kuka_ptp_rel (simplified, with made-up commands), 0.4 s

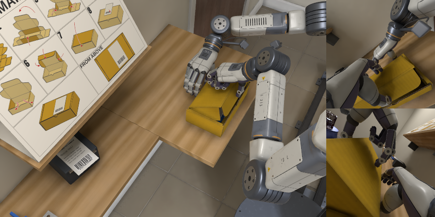R joints 29 24 -42 68 98 -65 -81, 498 -63 860, -9 38 -92, 6 93 37, 66, tips 14 6 125, 21 87 125, 4 87 125, -12 88 121, -26 86 110. L joints 16 6 -62 110 -20 -93 60, 407 -53 931, 7 0 -100, -100 -2 -7, 70, tips 15 -2 124, 24 -87 126, 6 -88 125, -10 -40 66, -21 -39 60. Torso joints 842. Base. Camera 176 699 1809, 32 -52 -79, -85 -53 0

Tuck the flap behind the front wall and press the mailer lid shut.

R: PTP_REL {A1 0.06, A2 -0.06, A3 0.01, A4 -0.19, A5 0.05, A6 -0.06, A7 -0.09}
L: PTP_REL {A1 -2.24, A2 1.55, A3 -2.93, A4 -1.87, A5 -5.85, A6 4.66, A7 4.01}
L: GRIP(54.7)
L: SET_thumb({thumb_x -0.3, thumb_y -3.8, thumb_z -0.7})
